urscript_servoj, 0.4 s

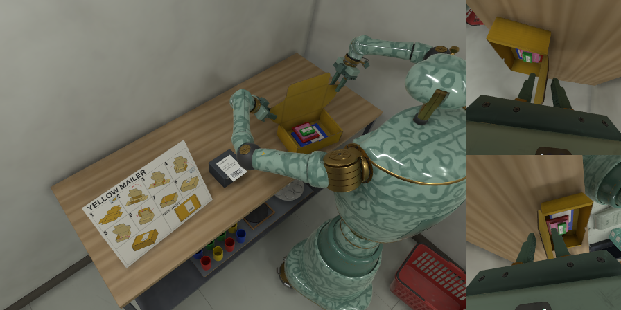R joints 94 39 -98 78 131 -82 -31, 549 -187 1004, -1 35 -94, -100 2 2, 32. L joints 64 35 -61 68 133 -85 -48, 553 143 971, -3 -74 -67, 100 -3 -2, 33. Torso joints 377. Base. Camera -287 770 2057, 53 -28 -80, -45 -89 1
servoj([1.6355, 0.6815, -1.7169, 1.3638, 2.2949, -1.4273, -0.5377]) # right
rq_move(181) # right
servoj([1.1150, 0.6184, -1.0623, 1.1891, 2.3268, -1.4871, -0.8383]) # left
rq_move(179) # left
set_torso([0.377])
set_base([0.000, 0.000, 0.0000])

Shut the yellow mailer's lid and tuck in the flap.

servoj([1.6194, 0.6704, -1.7157, 1.3528, 2.2858, -1.4173, -0.5432]) # right
rq_move(204) # right
servoj([1.1083, 0.6024, -1.0645, 1.1783, 2.3151, -1.4768, -0.8436]) # left
rq_move(202) # left
set_base([0.000, 0.000, 0.0001])
